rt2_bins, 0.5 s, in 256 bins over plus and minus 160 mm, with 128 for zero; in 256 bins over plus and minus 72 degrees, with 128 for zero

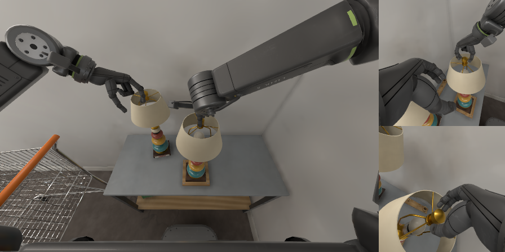R 453 -39 483, 0 0 -100, 98 -18 0, 34, tips 12 16 104, 20 63 106, 5 63 105, -8 34 55, -18 33 50. L 430 167 575, -32 -36 -88, -75 67 -1, 47, tips 12 -9 105, 20 -69 105, 5 -69 105, -8 -34 55, -18 -32 50. Base. Head 0 48. Camera 133 2 807, 67 0 -74, 0 -100 0

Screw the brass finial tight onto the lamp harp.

0 124 100 160 138 138 125 148 128 128 128 128 128 128 128 128 128 128 128 128 128 128 128 128 128 128 128 128 128 105 128 128 128 128 128 128 128 128 128 128 128 128 128 128 128 128 128 128 128 128
